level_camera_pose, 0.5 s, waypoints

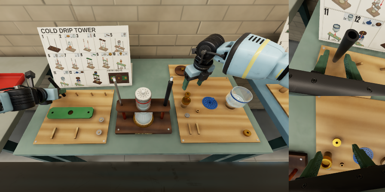R 228 484 403, -1 100 0, 94 1 35, 73. L -426 521 396, -1 70 71, 100 0 1, 37. Base. Head 0 55. Camera 570, 0 82 57, 100 0 0
R557621351499600500594501535073 L393630349499570571600500501037 B500500500 E500500

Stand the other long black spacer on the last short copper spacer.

L393632351500571570600499501037
